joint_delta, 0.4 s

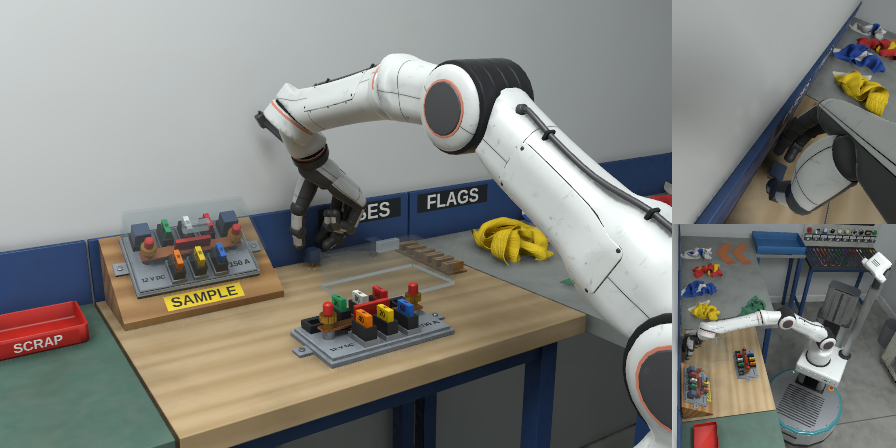R joints 50 49 51 -52 75 81, 515 -682 56, 31 -13 -94, -70 -70 -14, 37, tips 21 37 176, 34 96 178, 9 96 177, -14 57 94, -31 55 85. Torso joints 402. Base. Camera 310 536 415, 12 -96 -26, -99 -12 -2

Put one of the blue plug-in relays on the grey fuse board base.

R501505517502477520491t500504500i500495500m500495500r500500499l500500500
